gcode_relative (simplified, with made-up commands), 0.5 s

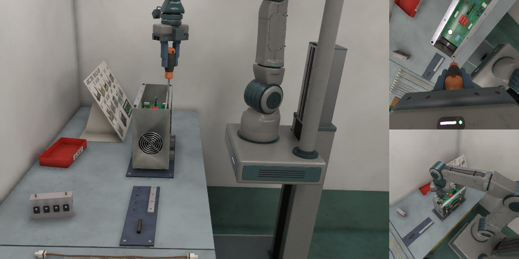R 409 108 404, 1 1 -100, -76 -65 -1, 31. Base. Camera 388 1250 639, -6 -92 -38, -100 4 6

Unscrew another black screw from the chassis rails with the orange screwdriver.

G91 G1 X0.7 Y-0.5 Z0.0 A0.0 B0.0 C3.3 S21.7
